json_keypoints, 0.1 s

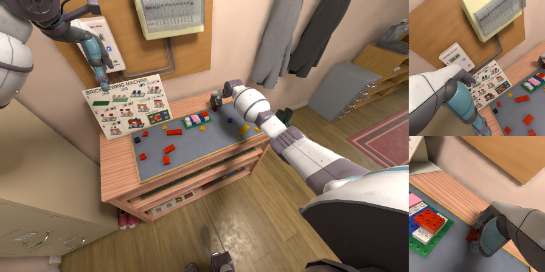R 893 -377 805, 1 1 -100, 98 18 1, 29, tips 22 33 153, 34 83 155, 9 82 155. L 688 129 1249, 0 0 -100, -100 0 0, 119, tips 22 14 152, 30 -130 154, 6 -130 154. Camera 150 -25 1497, 59 -21 -78, -33 -94 0
{"right": {"points": [891.7, -377.6, 924.6, 868.6, -381.1, 804.3, 917.0, -372.4, 804.9], "thumb": [21.6, 33.0, 153.2], "index": [33.6, 82.9, 155.0], "middle": [9.3, 82.2, 154.6]}, "left": {"points": [688.6, 129.3, 1369.0, 618.7, 129.1, 1249.3, 757.7, 129.2, 1248.8], "thumb": [21.6, 13.6, 151.9], "index": [29.9, -129.6, 153.6], "middle": [5.8, -130.2, 154.5]}}

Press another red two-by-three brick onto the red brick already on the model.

{"right": {"points": [891.5, -378.2, 923.8, 876.6, -380.3, 803.7, 908.3, -374.6, 804.0], "thumb": [22.6, 51.0, 148.2], "index": [32.7, 73.9, 152.0], "middle": [8.3, 73.2, 150.6]}, "left": {"points": [688.6, 129.1, 1369.0, 618.7, 128.9, 1249.3, 757.7, 128.9, 1248.7]}}
